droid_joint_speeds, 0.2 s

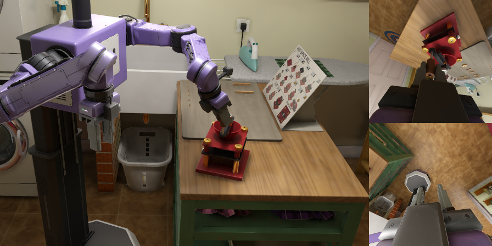R joints 147 97 60 122 -12 -157 109, 352 -415 310, 0 0 -100, -20 -98 0, 36. L joints 96 -8 88 59 -59 -135 -14, 570 -29 237, 28 42 -87, -81 59 3, 25. Torso joints 826. Base. Camera 823 -1181 851, -28 83 -48, 94 34 4

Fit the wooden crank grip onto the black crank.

[0.00, 0.00, 0.01, 0.00, 0.02, -0.01, 0.01, 0.62, -0.04, 0.01, -0.03, 0.02, -0.06, 0.06, -0.02, 1.00, -0.001, 0.000, 0.000, 0.00]
